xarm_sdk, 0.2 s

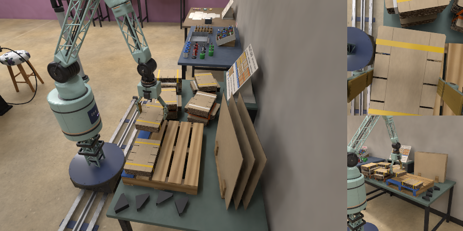R 607 -77 214, 0 1 -100, 100 -9 0, 150. Base. Camera 938 -1083 1055, -15 76 -63, 99 17 -3
arm.set_servo_cartesian([606.6, -76.6, 214.4, -179.8, -0.8, 84.8])
arm.set_gripper_position(725)
base.move(0.0, 0.0, 0.0)

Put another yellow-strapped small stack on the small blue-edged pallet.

arm.set_servo_cartesian([606.5, -83.4, 189.8, -180.2, -0.4, 89.1])
arm.set_gripper_position(679)
base.move(0.0, 0.2, 0.0)
